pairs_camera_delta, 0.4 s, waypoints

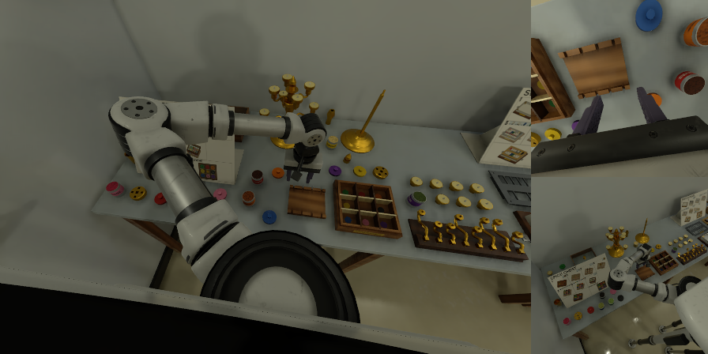R 114 5 682, 0 55 84, -99 -11 8, 56. Base. Head 8 56. Camera 686, 0 -55 -83

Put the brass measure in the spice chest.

position x=-1 y=+0 z=+1 rotation rx=-0.1 ry=+0.1 rz=-0.1 | base forward=+53 left=+61 turn_left=+0.1
